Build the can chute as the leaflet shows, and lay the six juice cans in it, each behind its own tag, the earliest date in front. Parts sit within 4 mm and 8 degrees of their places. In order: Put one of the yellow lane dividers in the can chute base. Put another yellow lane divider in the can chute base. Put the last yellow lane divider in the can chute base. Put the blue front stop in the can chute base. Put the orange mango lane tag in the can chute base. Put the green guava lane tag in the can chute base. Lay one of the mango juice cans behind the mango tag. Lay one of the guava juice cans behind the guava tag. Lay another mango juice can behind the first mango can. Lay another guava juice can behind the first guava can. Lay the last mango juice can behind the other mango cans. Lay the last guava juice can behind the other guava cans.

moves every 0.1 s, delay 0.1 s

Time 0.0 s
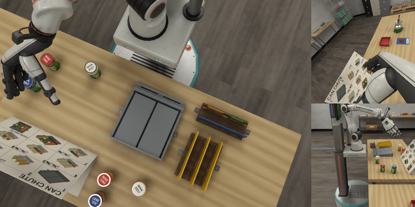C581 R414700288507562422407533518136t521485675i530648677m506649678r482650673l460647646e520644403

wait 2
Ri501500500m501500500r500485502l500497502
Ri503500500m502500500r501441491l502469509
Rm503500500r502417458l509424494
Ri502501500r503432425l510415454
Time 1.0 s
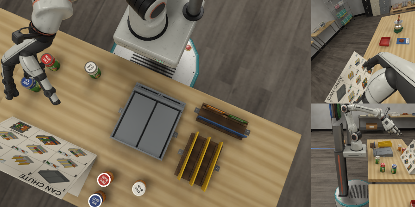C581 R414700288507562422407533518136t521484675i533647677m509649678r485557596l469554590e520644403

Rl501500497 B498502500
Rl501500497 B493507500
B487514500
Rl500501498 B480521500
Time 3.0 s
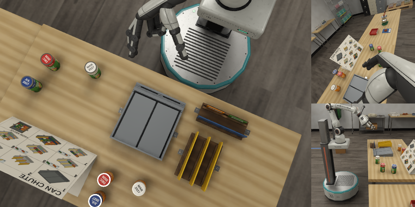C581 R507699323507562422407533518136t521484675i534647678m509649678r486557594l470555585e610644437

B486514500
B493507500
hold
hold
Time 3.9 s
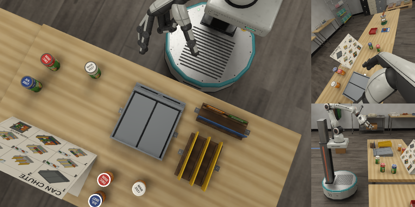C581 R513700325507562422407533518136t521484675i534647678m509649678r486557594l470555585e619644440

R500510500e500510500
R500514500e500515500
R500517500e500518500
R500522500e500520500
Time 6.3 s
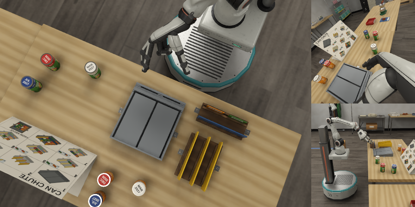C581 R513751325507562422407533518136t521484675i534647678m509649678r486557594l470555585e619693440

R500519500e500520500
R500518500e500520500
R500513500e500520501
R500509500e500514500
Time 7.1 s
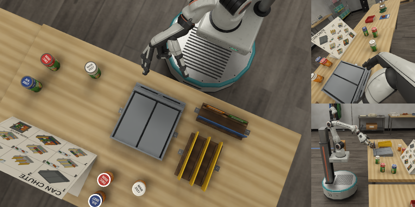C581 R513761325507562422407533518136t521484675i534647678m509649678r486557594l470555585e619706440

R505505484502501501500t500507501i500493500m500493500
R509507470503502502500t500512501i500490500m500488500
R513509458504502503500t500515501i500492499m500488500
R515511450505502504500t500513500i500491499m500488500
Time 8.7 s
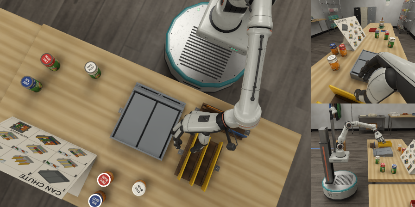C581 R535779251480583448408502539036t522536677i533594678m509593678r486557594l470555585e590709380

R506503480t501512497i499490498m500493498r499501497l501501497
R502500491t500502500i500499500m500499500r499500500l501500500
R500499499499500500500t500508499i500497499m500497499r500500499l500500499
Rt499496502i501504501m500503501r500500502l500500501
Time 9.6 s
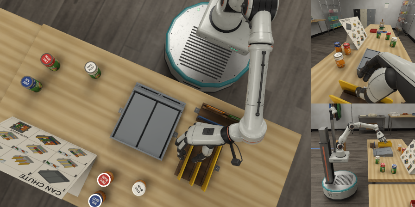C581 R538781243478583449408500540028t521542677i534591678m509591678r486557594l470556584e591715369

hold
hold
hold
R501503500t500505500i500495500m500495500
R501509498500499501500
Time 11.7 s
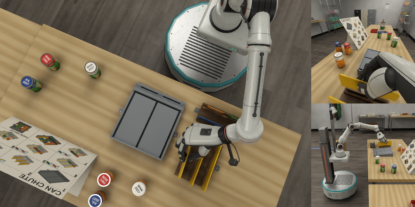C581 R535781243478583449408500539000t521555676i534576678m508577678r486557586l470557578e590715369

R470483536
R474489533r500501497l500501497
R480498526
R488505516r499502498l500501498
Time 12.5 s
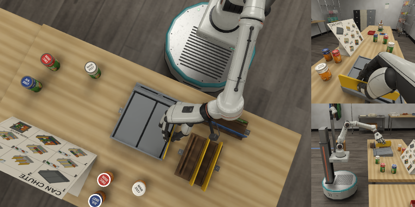C581 R519777262478583448408500539000t521555676i534575678m508577678r486560580l469559573e587707385

R501499501
hold
hold
hold
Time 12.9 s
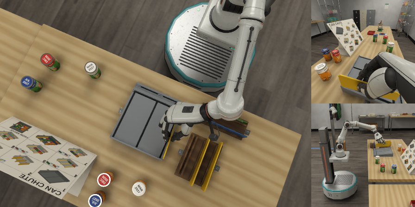C581 R519778262478583449408500539000t521555676i534575678m508577678r486561579l469559572e587707385

R499500501501503500500
R499501501503506500500
R499502500503506500500
R499503501
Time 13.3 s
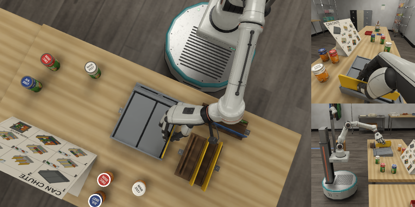C581 R519778262475584452410498544000t521555676i534575678m508577678r486561579l469559572e587708382

R498504501
R497503502500500500500
R497504502
R499504501
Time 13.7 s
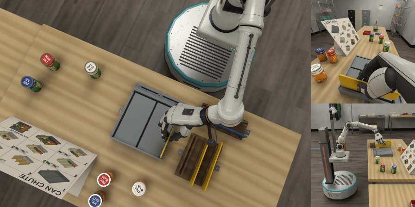C581 R518780262474585453411498546000t521555676i534575678m508577678r486561579l469559572e587709380

R500504501
R500505501
R500505501
R500504501
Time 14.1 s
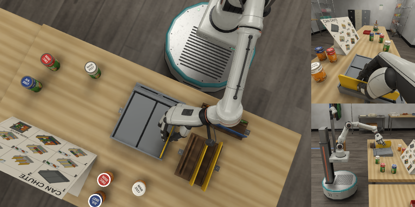C581 R518783262474585453411498546000t521555676i534575678m508577678r486561579l469559572e587709380

R500504501
R500505501
R500505501
R500504501
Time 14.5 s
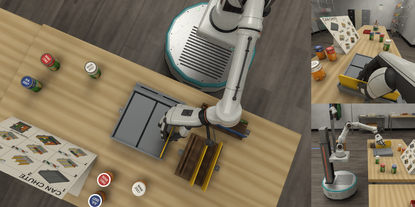C581 R518785262474585453411498546000t521555676i534575678m508577678r486561579l469559572e586709379

R500504501
R500505501
R500505501t503515495m500492496
R500504501
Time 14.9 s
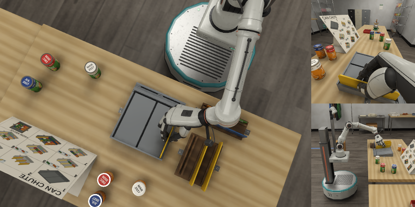C581 R518788262474585453411498546000t521555676i534575678m509577678r486561579l469559572e586710379

R500504501
R500504501
R499504501
R499504501
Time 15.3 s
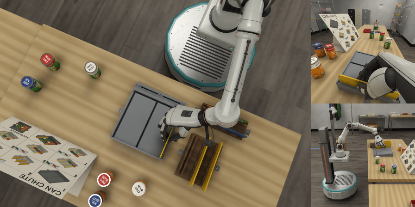C581 R518790262474585453411498546000t522555676i534575678m509577678r486561579l469559572e586710378

R500505501
R500505501
R500499501
hold
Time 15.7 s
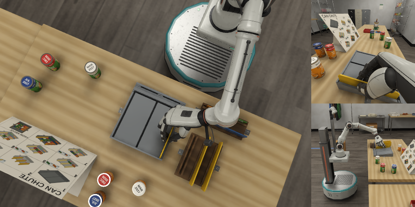C581 R518791262474584453411498546000t522555676i534575678m509577677r486561579l469559572e586710378

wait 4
Rt502511496i498494497m499494497
R500498501t501504499i499498499m500498499
Rt500499500i500501500m500501500
R500497501t500499500i500501500m500501500
R499495501t500498500i500502500m500502500
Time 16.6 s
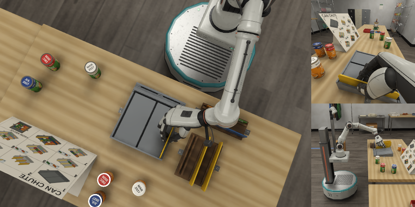C581 R518791262474585454411498546003t521553676i534577678m509578678r486561579l469559572e586710378

R499492501t500498500i500502500m500502500
R500486501t500495500i500507500m500506500r500499502l500499502
R501481501t500489500i500513500m500511500
R505479498t500491500m500510500r500497508l501497507
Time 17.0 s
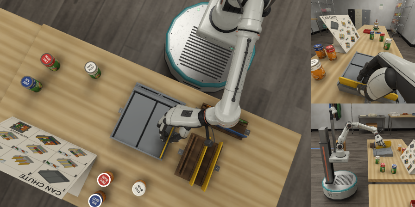C581 R518786262474585453411498546012t521549676i534582678m509583678r486560580l469559573e586710378

R511482492t500495500r500498506l501499504
R523488482499499500500r500496506l501498508
R534495474498498500500r500498505l501499506
R541499470498497500500l501498504
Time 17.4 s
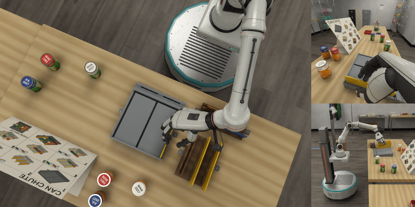C581 R525780256475584452411499545028t521542676i534591678m509591678r486556588l469556581e588710377

R542501469498497500500r500500503l500500502
R541501469498497500500r500501502l500500501
R539501470498497499500r500501502
R528501478
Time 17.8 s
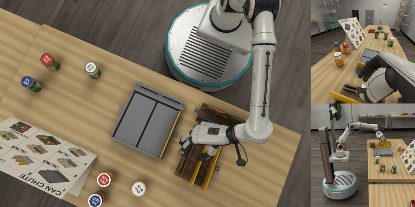C581 R544780242476583450409499542028t521542676i534591678m509591678r486556592l469555584e593716368

R518500487
R509499494
hold
hold
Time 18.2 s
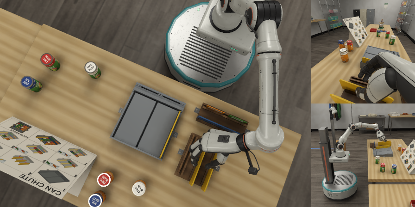C581 R551781236477583449409500541028t521542676i534591678m509591678r486557593l470555584e596720362

R499499502500499500500
hold
R499500501t500502500i500497500m500497500
R499503500t500504500i500495500m500495500
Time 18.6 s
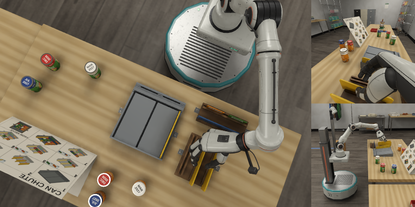C581 R551781236478583449408500540028t521542676i534591678m509591678r486557593l470555584e596719363

R498508500i500495500
R497516499500499500500t500503500i500495500m500495500
R497520498500498500500t500503500i500495500m500495500
R498518498t500503500i500495500m500495500
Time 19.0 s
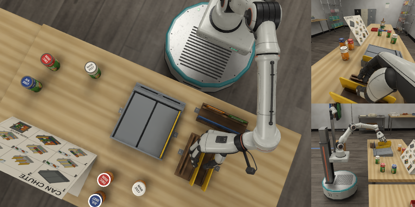C581 R550786236478583449408500539017t521546676i534584678m509584678r486557593l470555585e595720362

R498511499t500503500i500494500m500495500
R499504500t500503500i500494500m500495500
Rt500503500i500494500m500495500
Rt500504501i499495500m500495500
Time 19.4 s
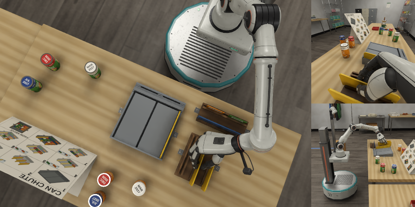C581 R550791235479583449408500538006t522550676i534577678m509578678r486557593l470555585e595721361

hold
Rt500503499i499497499m499499499
Rt501509496i499495497m499496497r500501497l501501497
R499497501t501515494i498492497m499493496r500500496l501501496
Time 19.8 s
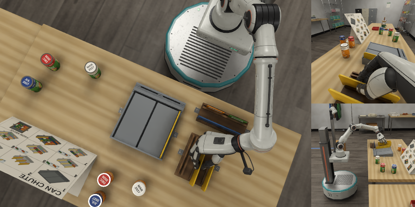C581 R550791235479583449408500538002t521551677i534574678m509575678r486557593l470555584e595721361

R499493502t502517494i498492497r500500496
R499486502m500493497r500500496l501501496
R497479503i498491497r500500496
R488472510r499501496l501501497
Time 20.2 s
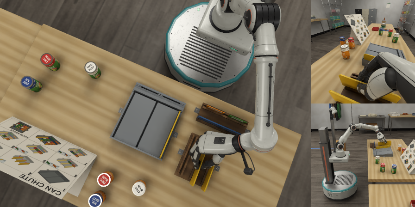C581 R550787235478583449408500538000t522553676i533574678m509574677r486557587l470557579e595721361

R477469517r499501496l500501497
R468472523
R463475527r500501496l500501497
R461478529
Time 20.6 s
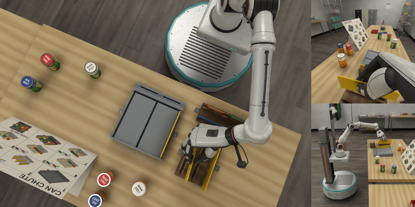C581 R539775242479583449408500538000t522553676i534573678m509575678r486558583l470558576e592716368

R460479529i498492497r500502498l500501497
R459482530
R458483530500501501500m499492496r499502499
R458487530
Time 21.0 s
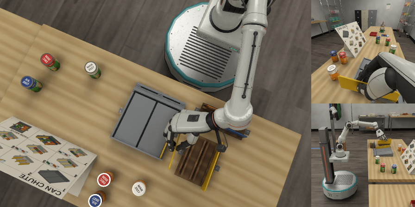C581 R521767255479583449408500538000t522553676i534573678m509575678r486560580l469559572e587709379

R457490531
R458497531499501500500
R462505528
R470517522
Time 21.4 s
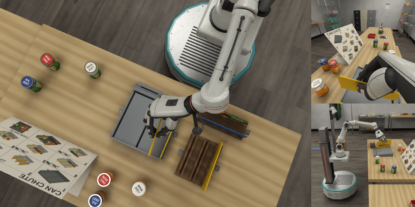C581 R502765267479583448408501538000t522553676i534573678m509574677r485560580l469559572e584706388

R479524516
R488524510
R495519505
R499513502
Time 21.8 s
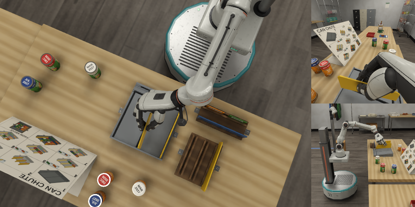C581 R494774273479583448408501539000t522553676i534573678m509574677r485560580l469559572e582705390

R500508501
hold
hold
hold
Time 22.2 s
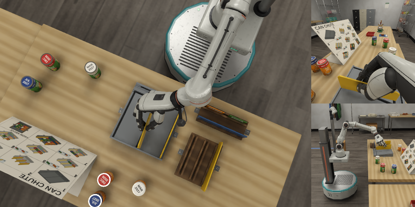C581 R494778273478583448408500539000t522553676i534573678m509574677r485560580l469559572e582706390

R500499501
hold
R501500501
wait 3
R501499502501503501500
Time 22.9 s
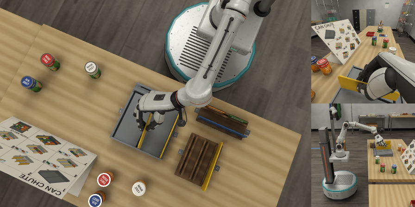C581 R494778273478583448408500539000t522553676i534573678m509574677r485560580l469559572e582706389

R502499503502507504500
R502501503502507504500
R500503502501504502500
R498503501
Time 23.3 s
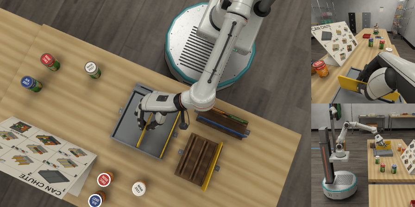C581 R494778274471583452411496546000t522553676i534573678m509574677r485560580l469559572e582707387

R498503501
R498504502
R499505502
R500505501
